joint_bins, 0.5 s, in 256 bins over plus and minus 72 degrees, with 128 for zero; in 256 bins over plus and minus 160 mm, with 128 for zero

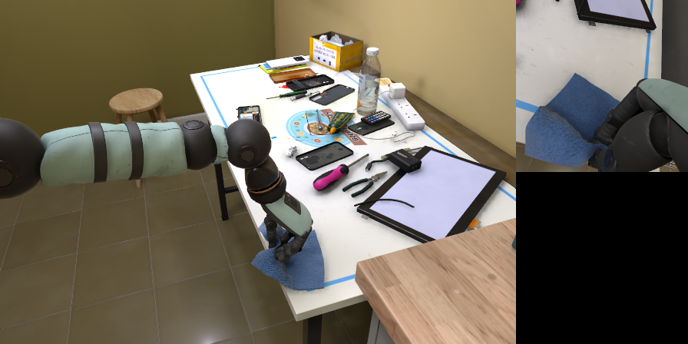R joints -10 -1 86 22 -67 5, 391 35 41, -30 8 -95, 91 -26 -32, 0, tips 14 39 125, 21 50 125, 5 48 126, -11 47 122, -28 48 110. Torso joints 500. Camera 229 -483 586, 20 80 -57, 96 -29 -6

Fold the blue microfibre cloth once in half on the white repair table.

128 128 129 129 128 128 0 128 128 128 128 128 128 128 128 128 128 128 128 128 128 128 128
